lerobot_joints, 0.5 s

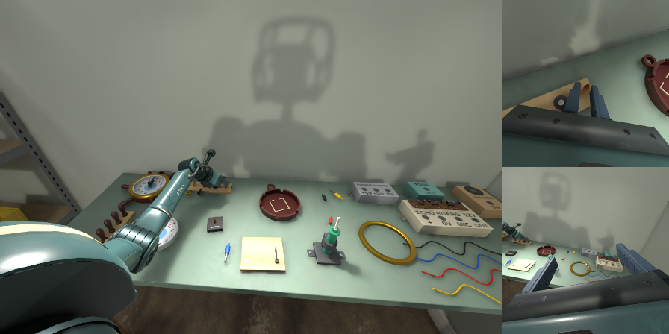R joints -6 25 65 144 -81 80 -40, 323 -340 378, 87 48 -7, 47 -80 37, 110. L joints 33 31 2 58 -131 57 -35, 642 457 48, 69 -14 -71, -20 -98 0, 19. Torso joints 399. Base. Head 28 34. Camera 108 42 566, 73 39 -55, 47 -88 0
{"right_j1.pos": -6.3, "right_j2.pos": 25.0, "right_j3.pos": 65.1, "right_j4.pos": 143.5, "right_j5.pos": -81.5, "right_j6.pos": 80.0, "right_j7.pos": -39.8, "right_grip.pos": 100, "left_j1.pos": 33.5, "left_j2.pos": 31.1, "left_j3.pos": 1.6, "left_j4.pos": 58.0, "left_j5.pos": -131.5, "left_j6.pos": 56.9, "left_j7.pos": -34.7, "left_grip.pos": 17, "t1.pos": 398.8, "forward.pos": 0.0, "left.pos": 0.0, "turn_left.pos": 0.0, "pan.pos": 28.2, "tilt.pos": 33.6}

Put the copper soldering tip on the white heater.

{"right_j1.pos": -6.3, "right_j2.pos": 25.0, "right_j3.pos": 65.1, "right_j4.pos": 143.5, "right_j5.pos": -81.5, "right_j6.pos": 80.0, "right_j7.pos": -39.8, "right_grip.pos": 100, "left_j1.pos": 35.0, "left_j2.pos": 30.4, "left_j3.pos": 1.0, "left_j4.pos": 54.8, "left_j5.pos": -131.4, "left_j6.pos": 55.4, "left_j7.pos": -36.1, "left_grip.pos": 0, "t1.pos": 398.8, "forward.pos": -0.1, "left.pos": 0.0, "turn_left.pos": 0.0, "pan.pos": 28.1, "tilt.pos": 33.6}
